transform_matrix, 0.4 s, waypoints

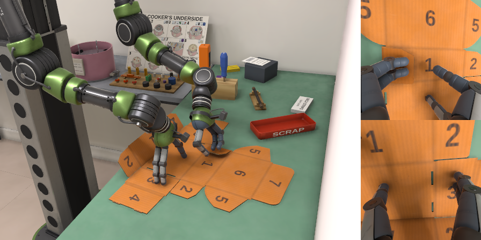R 507 -73 16, 15 -2 -99, 4 -100 2, 126, tips 0 -77 145, 12 74 147, -12 75 146. L 593 32 30, 37 -18 -91, -6 -98 17, 44, tips 0 31 129, 12 -30 131, -12 -30 131. Base. Camera 1039 -850 696, -47 74 -48, 86 51 -5
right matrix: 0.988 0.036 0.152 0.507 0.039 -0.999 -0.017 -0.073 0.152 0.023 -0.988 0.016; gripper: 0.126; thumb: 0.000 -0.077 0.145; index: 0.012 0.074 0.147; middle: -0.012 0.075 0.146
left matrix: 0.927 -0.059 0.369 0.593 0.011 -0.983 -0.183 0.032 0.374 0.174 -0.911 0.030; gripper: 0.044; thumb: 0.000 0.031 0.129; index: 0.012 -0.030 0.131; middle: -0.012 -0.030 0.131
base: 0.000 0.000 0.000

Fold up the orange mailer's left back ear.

right matrix: 0.989 0.039 0.143 0.502 0.048 -0.997 -0.058 -0.073 0.141 0.064 -0.988 0.002; gripper: 0.119; thumb: 0.000 -0.071 0.147; middle: -0.012 0.063 0.150
left matrix: 0.897 -0.067 0.437 0.649 0.012 -0.985 -0.175 0.046 0.442 0.162 -0.882 0.032; gripper: 0.045; index: 0.012 -0.029 0.131; middle: -0.012 -0.033 0.131
